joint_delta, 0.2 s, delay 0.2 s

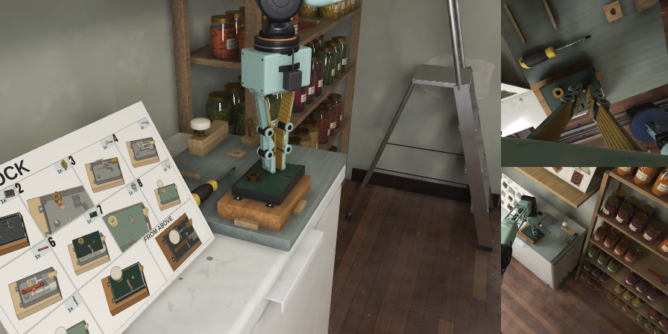R joints -29 60 45 0 76 -121, 945 513 105, 0 0 -100, -49 -87 0, 15. Torso joints 49. Camera 592 1430 559, 37 -82 -43, -91 -41 0

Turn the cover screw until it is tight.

R499500500499500448493
